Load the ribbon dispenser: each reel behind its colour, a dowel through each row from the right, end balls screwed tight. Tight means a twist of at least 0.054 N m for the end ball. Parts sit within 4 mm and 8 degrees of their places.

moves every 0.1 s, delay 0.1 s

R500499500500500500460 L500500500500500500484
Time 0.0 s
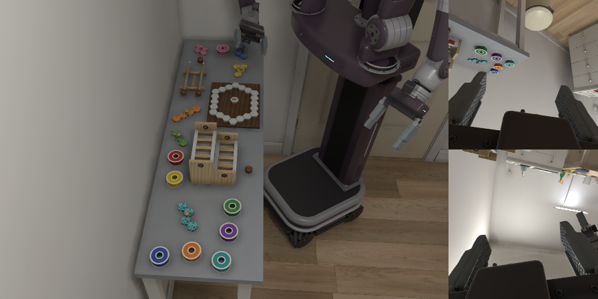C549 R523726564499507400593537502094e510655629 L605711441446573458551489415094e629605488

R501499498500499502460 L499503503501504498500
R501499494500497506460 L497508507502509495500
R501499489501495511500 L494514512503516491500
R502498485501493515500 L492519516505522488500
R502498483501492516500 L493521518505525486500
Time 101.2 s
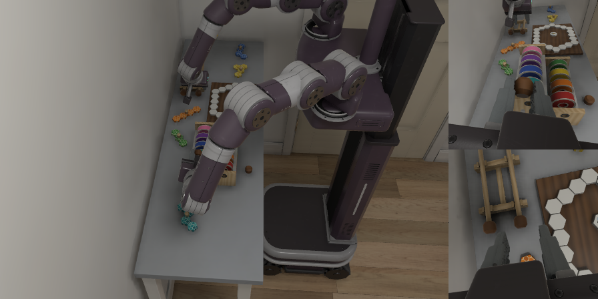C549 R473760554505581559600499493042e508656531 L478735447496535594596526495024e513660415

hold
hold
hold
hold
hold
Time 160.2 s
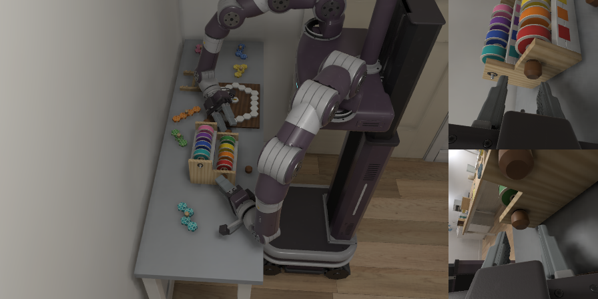C549 R502768507536541416430571505040e505680556 L494761442445527579529595487040e531677400

R495498507503500528500 L501465514478493480505
R494498502503499529500 L502466517478493480500
R494498501503499529500 L503468518479493480500
R494498500503500528500 L506473518478492481500
R494497500502500528500 L508478518477491482500
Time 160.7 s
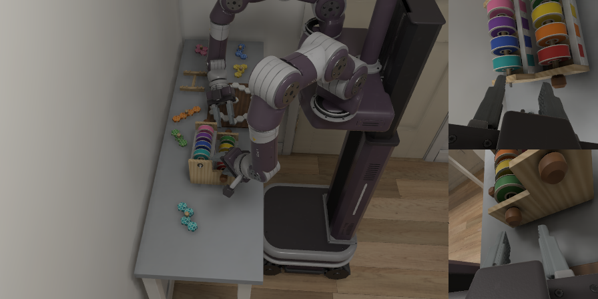C549 R499768508510557418404527507040e507667556 L495745450453572550563567462045e525634421

R493496501502500529500 L512486519476491484500
R493496501502500529500 L514494520475491486500
R495496500502500525500 L517502518477492489500
R496496500502500521500 L517508516480493493500
R496496500502500519500 L516511515482493495500e505506549
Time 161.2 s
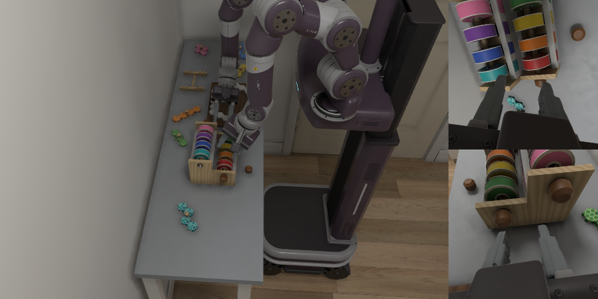C549 R496766508484558420402481506040e512664555 L502743459466594509582534453045e529621454

R495496499502500520500 L518517515481493495500e491513551
R495496499501500520500 L521522515480492496500
R495495500501500522500 L523526514478492497500
R495495500502500525500 L526531516475492498500
R495494500502500527500 L528532517474492499500
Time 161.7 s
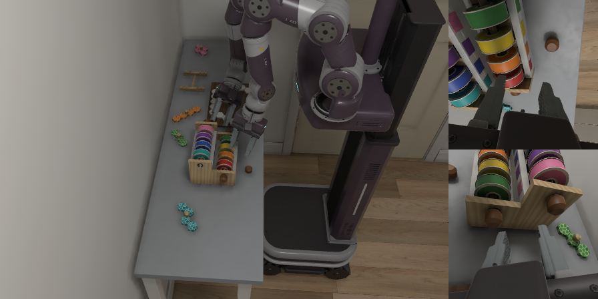C549 R493764508463550422417445505040e516666553 L512756468474592470589511457045e521635488

R495493500502500528500 L525527516477492499500
R496492500502500529500 L520520512483494499500
R496492498502500529500 L511511506492497500500
R496493498502500528500
R496492498502500528500
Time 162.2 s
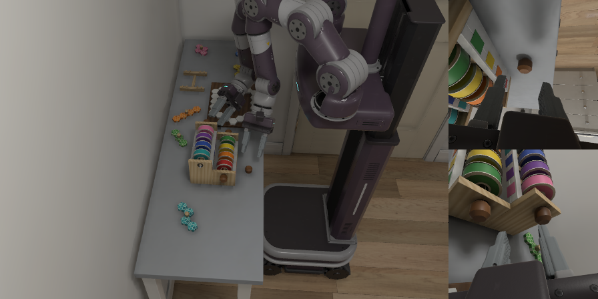C549 R490760507442525423459409501040e519676552 L520765473478581446593500463045e525651513

R496492498501500529500
R497492499501500529500
R498492499502500527500
R499493499501500522500
R500495499501500516500
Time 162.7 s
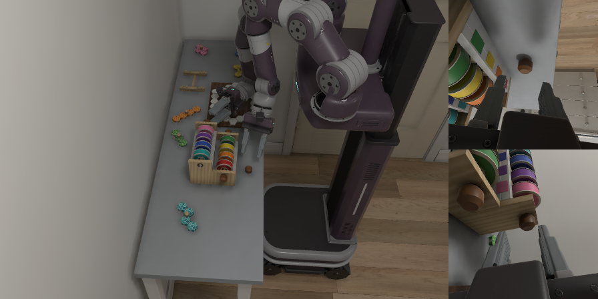C549 R488757507437500423501400499040e522688551 L520765473478581446593500463045e525650512

R501497499500500508500
hold
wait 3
L501500499
R501499499 L501500498
hold
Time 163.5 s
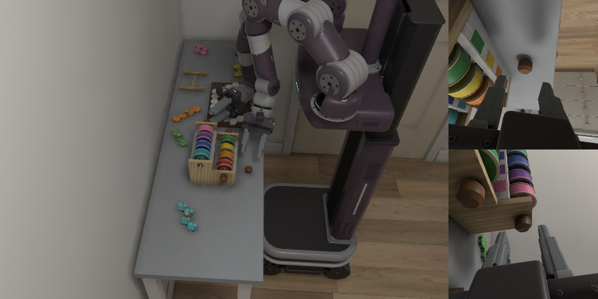C549 R488756507437496423508400499040e523690551 L520765473478581446593500463045e525651512

hold
L499508495499499500500
L498518491
R500500499 L497523487
L496523485500500500500
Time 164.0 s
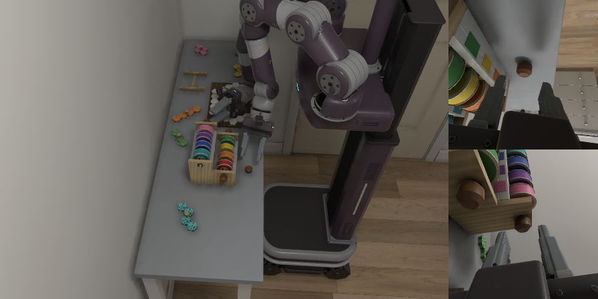C549 R488756506437496423508400499040e523690551 L519771470479581445593500464045e521658510

L497518488
L499511492
L500505496
L500502498
hold
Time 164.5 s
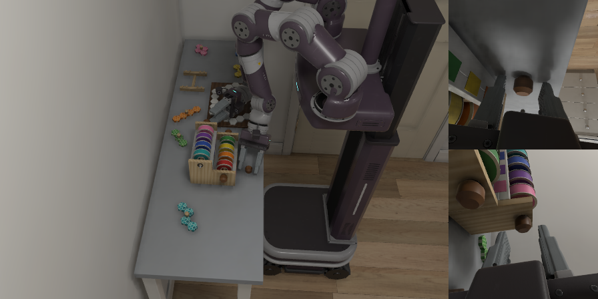C549 R488756506437496423508400499040e523690551 L518777466479581445593500464045e518664507

hold
L501499500500500500460
L501499500500500500460
L501499500500500500472
hold
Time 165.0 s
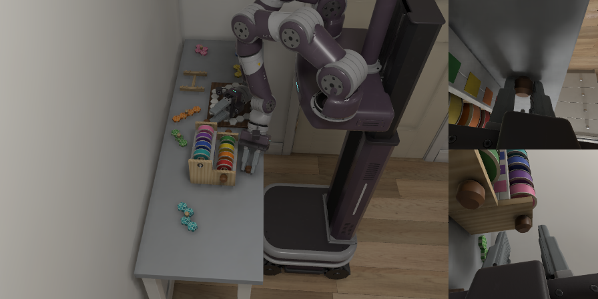C549 R488756506437496423508400499040e523690551 L518777466479581445593499464023e518664507

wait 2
L501487499
L500473499501500501500
L497459498504501501500
L492452496508501502500
L486452493515502503500
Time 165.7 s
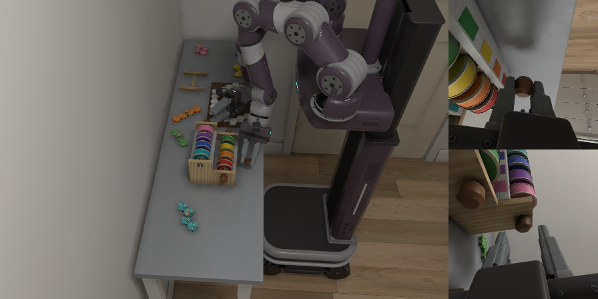C549 R488756506437496423508400499040e523691551 L516762465477584451593504463023e519646501

L481458491521503503500
L477468489526503504500
L476479489528503504500
L478486490526503504500
L481490491523503503500
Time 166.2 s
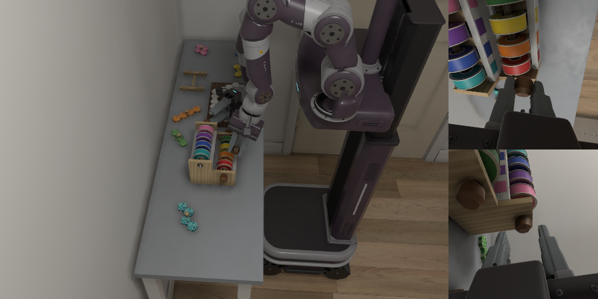C549 R488756506437496423508400499040e523691551 L504747460469595493590526464023e526624464

L482491492522503502500
L482491492522503501500
L482492492523503500500
L482493492524503498500
L482492492526503497500
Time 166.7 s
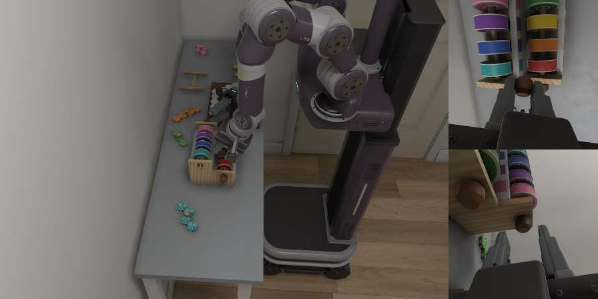C549 R488756506437496423508400499040e523690551 L494743455469590532588540473023e522623440

L482491492527504495500
L482490492528504492500
L483491491528504490500
L483493490528504490500
L482500490528504490500
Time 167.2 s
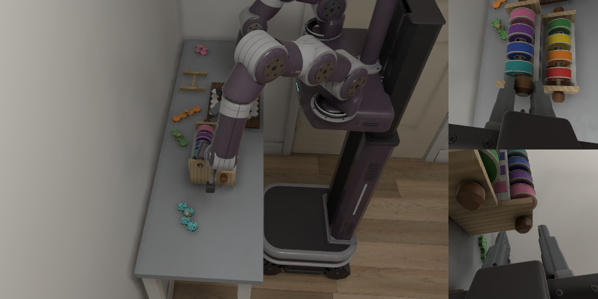C549 R488756506437496423508400499040e523690551 L484739449484567572592536486023e517638422

L481509490528504490500
L483518492525503491500
L487522494520502494500
L493518498513501497500
L498509502506500499500
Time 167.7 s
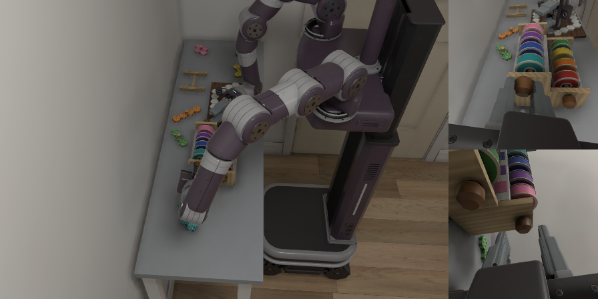C549 R487756506437496423508400498040e523690551 L476747444498536593596526493023e512672414

hold
hold
hold
hold
hold
L500499503
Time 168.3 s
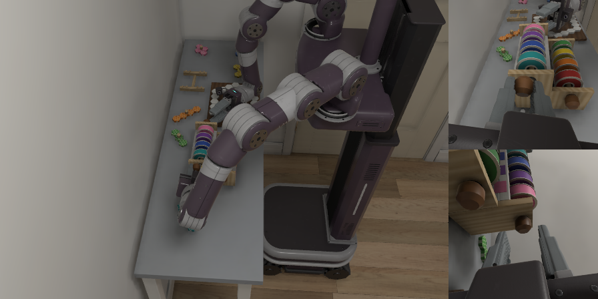C549 R488756506437496423508400499040e523690551 L476747444497535594596526493023e512673414

hold
L501498502
hold
hold
L503506500495499500500
